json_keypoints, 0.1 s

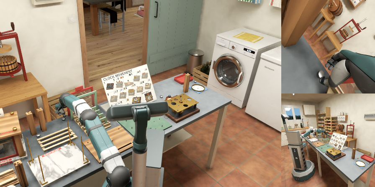R 586 -556 44, -9 -13 -99, 82 -57 0, 35, tips 15 22 125, 21 71 125, 4 72 125. Base. Camera -141 862 1186, 10 -84 -53, -99 -14 3
{"arm": {"points": [597.4, -541.0, 162.1, 563.6, -540.6, 43.7, 608.7, -572.3, 43.5], "thumb": [15.0, 21.6, 124.7], "index": [20.8, 71.5, 125.1], "middle": [4.0, 71.9, 125.0]}, "base": [0.0, 0.0, 0.000]}

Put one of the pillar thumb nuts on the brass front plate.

{"arm": {"points": [597.2, -540.1, 155.9, 563.3, -539.7, 37.6, 608.4, -571.4, 37.4], "thumb": [14.8, 21.6, 124.7], "index": [20.8, 71.8, 124.9], "middle": [4.0, 72.0, 125.1]}}
